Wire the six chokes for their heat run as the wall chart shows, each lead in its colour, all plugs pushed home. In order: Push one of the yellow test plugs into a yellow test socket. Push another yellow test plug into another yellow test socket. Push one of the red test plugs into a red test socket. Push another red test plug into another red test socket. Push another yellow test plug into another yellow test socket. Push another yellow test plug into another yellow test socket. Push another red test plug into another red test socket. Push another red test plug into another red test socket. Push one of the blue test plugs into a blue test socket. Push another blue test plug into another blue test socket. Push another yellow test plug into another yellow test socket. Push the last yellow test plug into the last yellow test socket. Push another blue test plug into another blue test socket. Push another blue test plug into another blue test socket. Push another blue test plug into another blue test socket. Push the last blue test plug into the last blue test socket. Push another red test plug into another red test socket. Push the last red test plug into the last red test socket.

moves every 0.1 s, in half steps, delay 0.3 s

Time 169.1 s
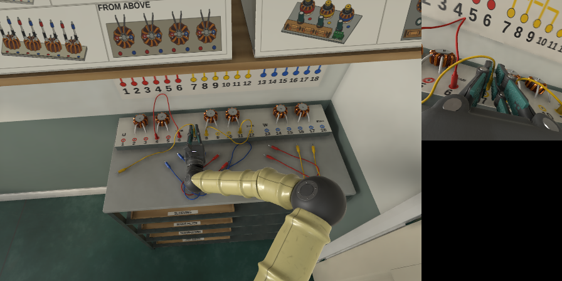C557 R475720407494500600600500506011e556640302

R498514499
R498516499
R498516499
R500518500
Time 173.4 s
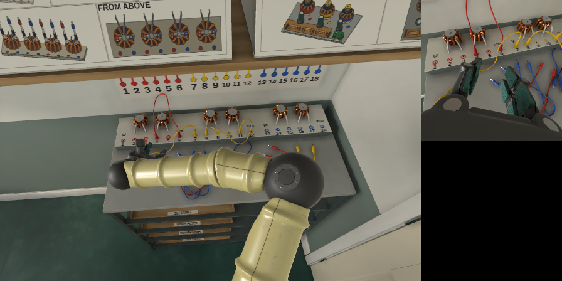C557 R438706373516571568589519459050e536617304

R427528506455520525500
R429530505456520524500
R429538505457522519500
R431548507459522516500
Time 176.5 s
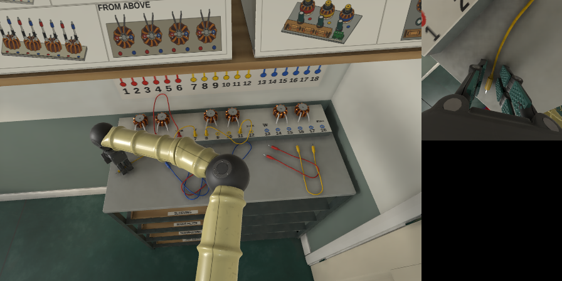C557 R401737376500600500563500423030e506653324

hold
hold
R500500500500500500496
R500490500
R500472500
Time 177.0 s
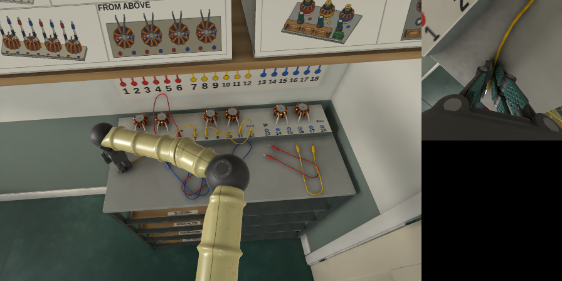C557 R401737376500600500563500423011e506653324

R506442499503500500500
R514410501506498499500
R537398509513494500500
R563410514526488500500
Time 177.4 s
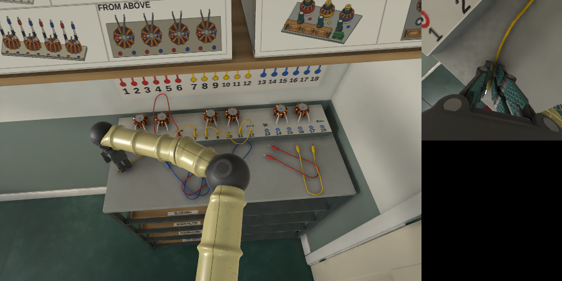C557 R402734376500600500563500423011e506651324

R579428516536482500500e589444461
R583440517540480498500e593454456
R580448518544478496500e591456452
R578450518546478493500e585458450
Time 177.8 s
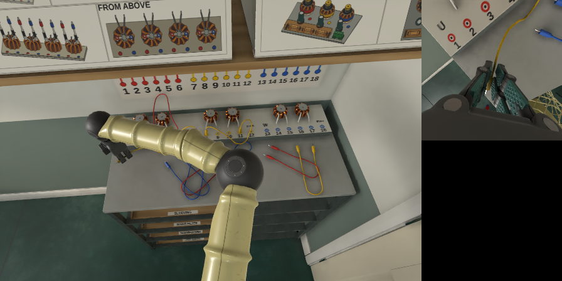C557 R409715378500599511567509426011e515638319

R578448518545478492500
R579446519544480489500
R579448519546480488500
R578448518546482488500
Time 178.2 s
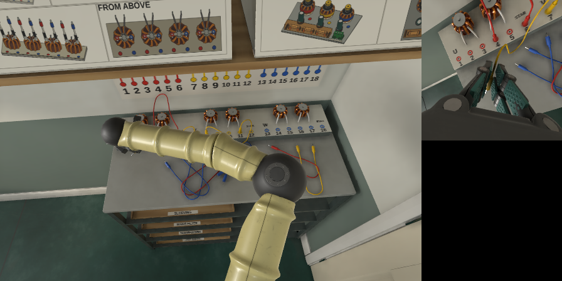C557 R427703382497591542578528444011e535628309

R579448519547484486500
R580450525545484485500e574508449
R578454531546486483500e570520453
R578460536548488482500
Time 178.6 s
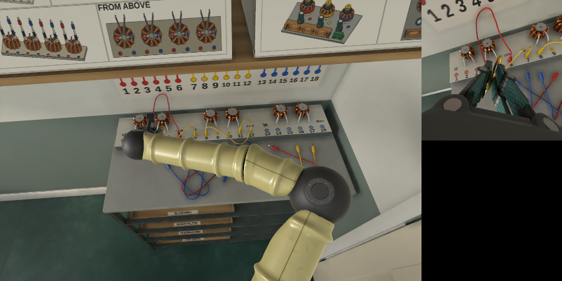C557 R444691386496572570587537468011e552622297

R576464542548490482500
R576468550548492482500
R575474560547494479500
R574482568546494478500
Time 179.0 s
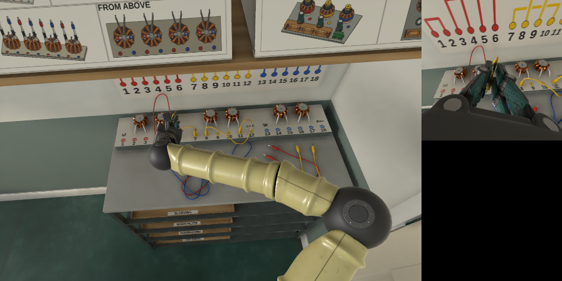C557 R459682392494548587593534487011e567625287

R571494581539496477500
R572506593528498474500
R574522584517500478500
R579538558508500483500
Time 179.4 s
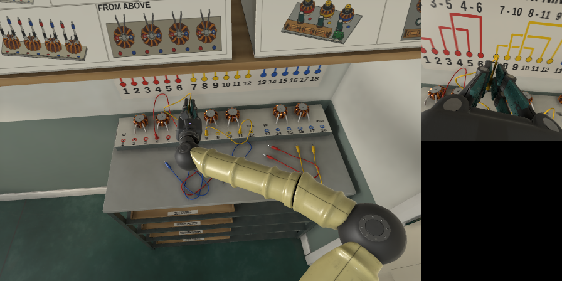C557 R475675403494517598598521503011e576635283

R582558519503500490500
R585572480
R578588460
R564598454e546560455
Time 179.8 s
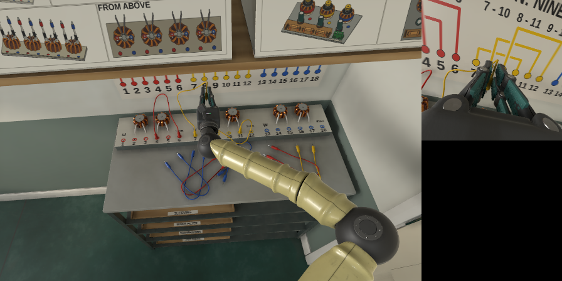C557 R493679421493500600600502507011e578643283

R542602459e527556473
R522600472e514554488
R508584483e506550499
R502554491
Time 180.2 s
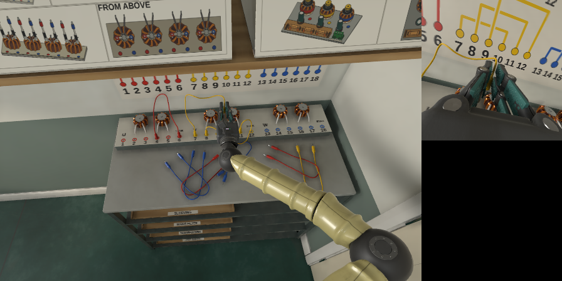C557 R509697415493500600600500507011e589655274

R498530496
R497512498
hold
hold
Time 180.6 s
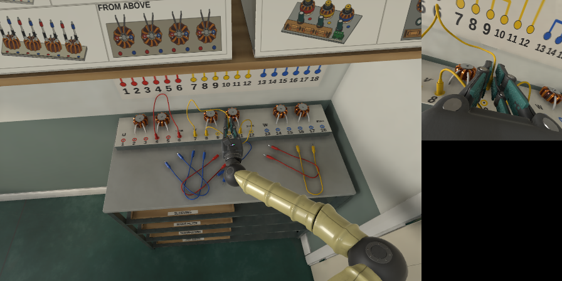C557 R513715410493499600600500507011e591665273

R500498500
hold
hold
hold
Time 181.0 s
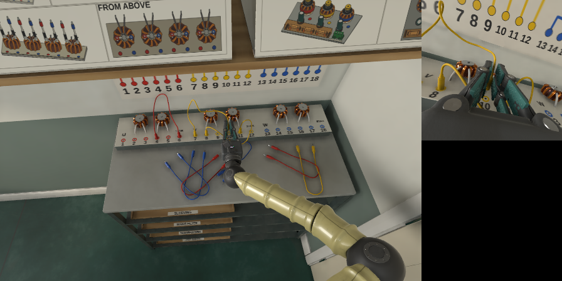C557 R513716410493499600600500507011e590666273

hold
R497498500
hold
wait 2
R500502500
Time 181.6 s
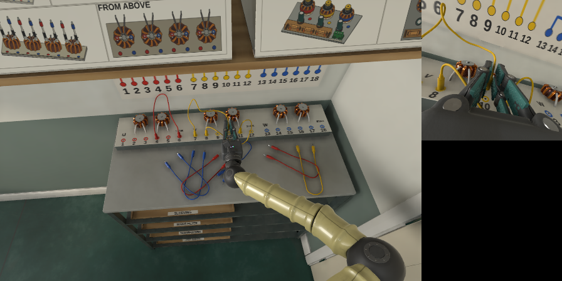C557 R513716410493499600600500507011e590666273

R503506500
R503508500
R503510500
R503510500
R500510500
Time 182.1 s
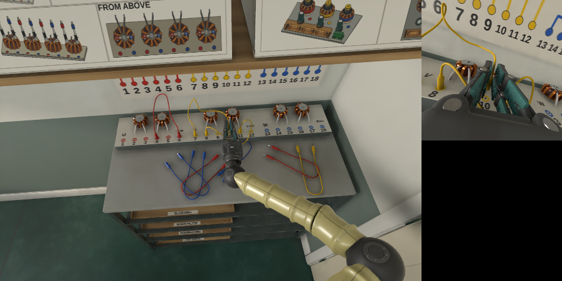C557 R513717410493499600600500507011e590666273

R500510500
R498510499
R498510499
R498510499
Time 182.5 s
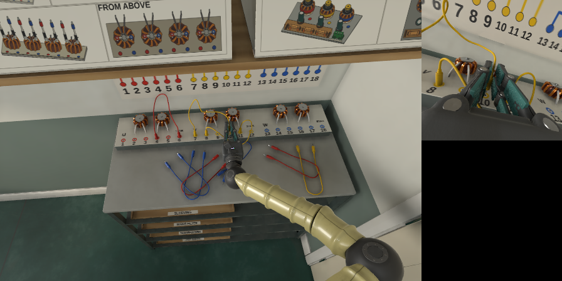C557 R513719410493499600600500507011e590667273

R497512500
R497514500
R497514500
R498514499
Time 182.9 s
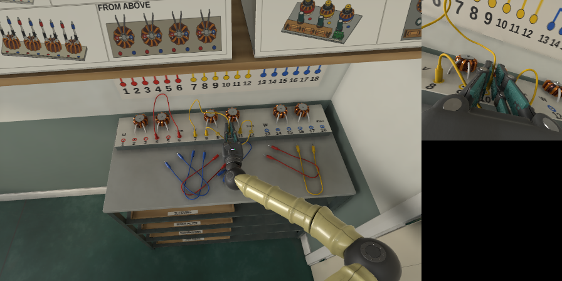C557 R514721410494499600600500506011e590669273

R500518500
R499522502
R499520502
hold
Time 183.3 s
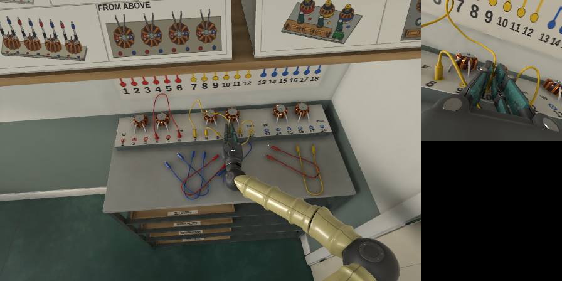C557 R514722410494498600600500506011e590670274

hold
R497510500
R497508500
hold
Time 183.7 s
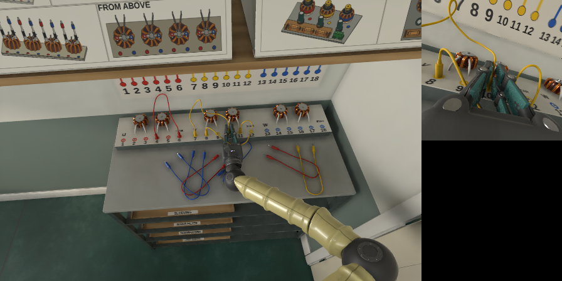C557 R514724410494498600600500506011e590671274

hold
hold
R499500502500500500500
hold
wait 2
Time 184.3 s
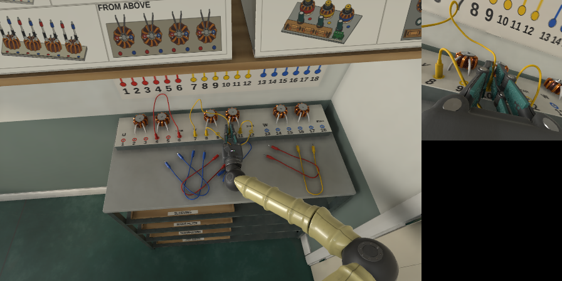C557 R514724410494498600600500506011e590671274

R498500499
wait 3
R497500500500500500539
hold
R500498500
hold
